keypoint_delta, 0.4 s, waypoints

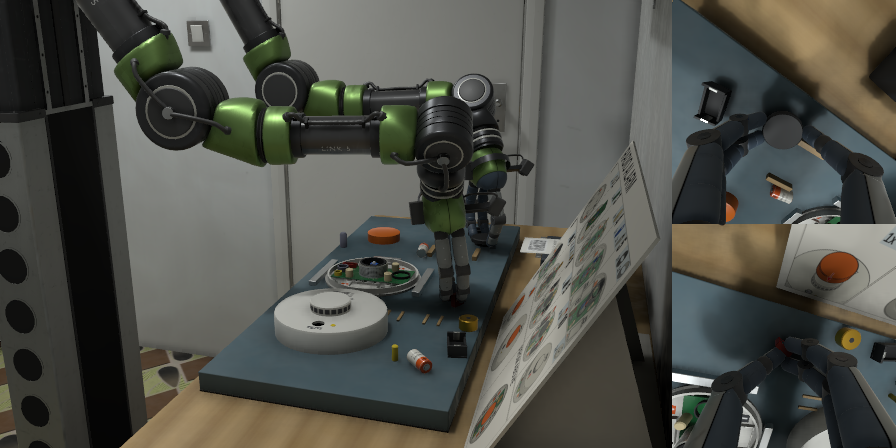R 154 382 952, 10 99 -12, 3 -12 -99, 0, tips 0 -7 146, 12 9 147, -12 3 145. L 251 380 1203, 0 100 0, 18 0 -98, 38, tips 0 28 145, 12 -27 146, -12 -28 147. Base. Camera 431, -1 28 96, 100 3 0

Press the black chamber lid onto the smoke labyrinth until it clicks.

R500500500t500505498i500492497m500499499 L360468402500499515506499487t500494499i500504499m500507499 B500500500
